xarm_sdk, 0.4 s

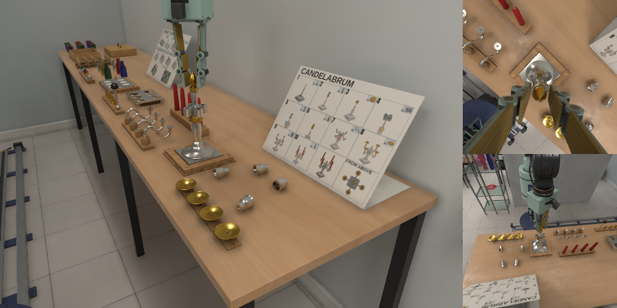R 800 -13 262, 0 0 -100, 59 -80 0, 36. Base. Camera 412 -921 507, 44 78 -45, 87 -50 -2
arm.set_servo_cartesian([800.3, -13.2, 261.8, 179.9, 0.2, 36.5])
arm.set_gripper_position(175)
base.move(0.0, 0.0, 0.0)

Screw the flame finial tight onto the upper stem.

arm.set_servo_cartesian([800.4, -12.8, 261.8, 179.9, 0.2, 73.4])
